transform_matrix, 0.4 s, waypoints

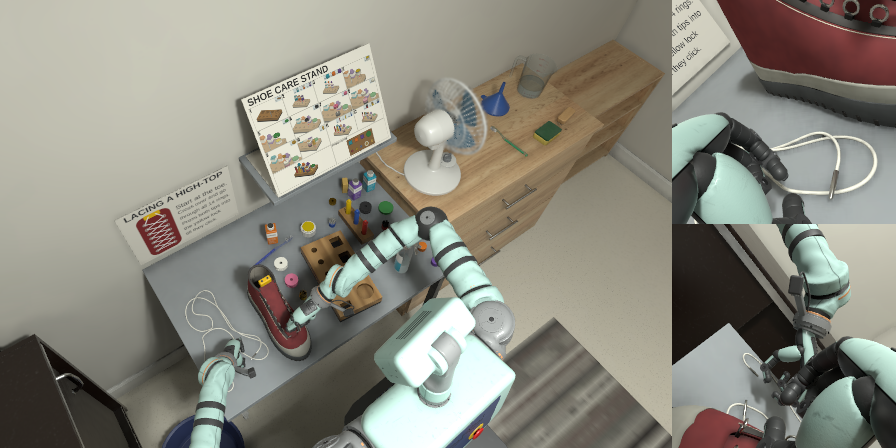R 460 77 125, 10 29 -95, 7 95 30, 5, tips 15 26 90, 15 52 91, 5 36 62. L 516 232 38, -11 -22 -97, -88 48 -1, 6, tips 14 -26 90, 15 -53 91, 5 -36 62. Base. Camera -18 365 1505, 42 -36 -83, -62 -78 3
right matrix: -0.993 0.067 0.100 0.460 0.093 0.952 0.291 0.077 -0.076 0.298 -0.951 0.125; gripper: 0.005; thumb: 0.015 0.026 0.090; index: 0.015 0.052 0.091; middle: 0.005 0.036 0.062
left matrix: -0.465 -0.879 -0.108 0.516 -0.852 0.478 -0.216 0.232 0.241 -0.009 -0.970 0.038; gripper: 0.006; thumb: 0.014 -0.026 0.090; index: 0.015 -0.053 0.091; middle: 0.005 -0.036 0.062
base: 0.000 0.000 0.000

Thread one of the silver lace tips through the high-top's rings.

right matrix: -0.992 0.069 0.105 0.464 0.097 0.952 0.291 0.077 -0.080 0.298 -0.951 0.125; index: 0.015 0.053 0.091; middle: 0.005 0.037 0.062
left matrix: -0.700 -0.698 -0.150 0.514 -0.679 0.715 -0.164 0.228 0.222 -0.013 -0.975 0.040; index: 0.015 -0.053 0.092; middle: 0.005 -0.037 0.063
